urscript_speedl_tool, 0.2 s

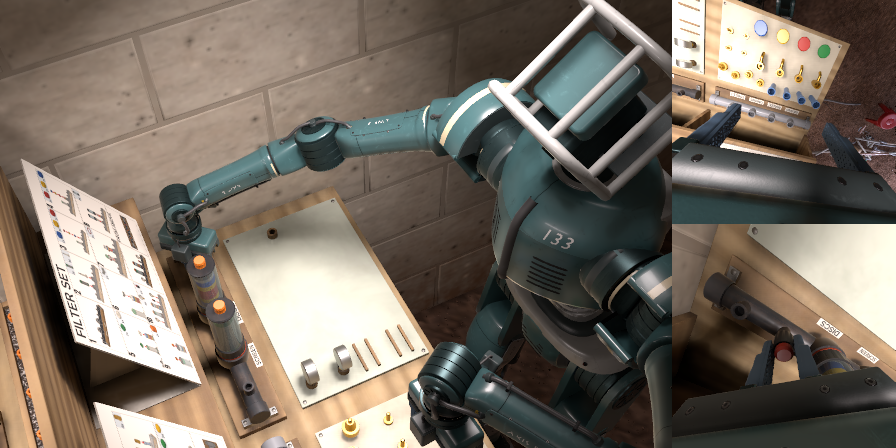R -366 1431 1039, 0 100 0, 95 -1 -32, 27. L 90 1117 490, 0 100 0, 48 0 -88, 110. Base. Camera 1530, -4 78 62, 100 5 0

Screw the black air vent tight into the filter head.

speedl(in_tool([0.000, 0.000, 0.002, 0.01, -0.03, -0.83]), a=5) # right
rq_move(159) # right
speedl(in_tool([0.000, 0.000, 0.000, 0.00, 0.00, 0.00]), a=5) # left
rq_move(0) # left
set_base([0.000, 0.000, 0.00])
